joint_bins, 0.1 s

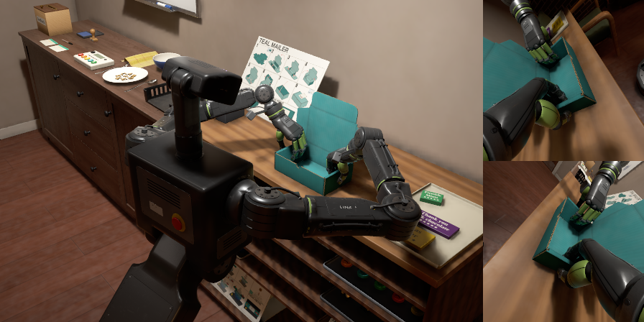R joints 79 45 -72 95 96 -65 -31, 514 -126 32, 12 -2 -99, 24 97 1, 4, tips 15 42 121, 20 60 125, 4 63 125, -13 66 121, -28 67 109. L joints 78 33 -66 82 98 -74 -44, 536 86 37, 11 1 -99, -6 100 0, 18, tips 15 -34 123, 21 -66 125, 4 -68 125, -12 -69 122, -28 -66 109. Torso joints 321. Base. Camera -675 -811 878, 64 59 -50, 68 -74 -1

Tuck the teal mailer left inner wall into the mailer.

128 128 128 128 128 128 128 0 128 128 128 128 128 128 128 128 128 128 128 128 128 128 128 122 132 134 130 134 134 123 5 128 127 127 128 129 127 128 128 128 128 128 128 128 128 128 128 128 128 128
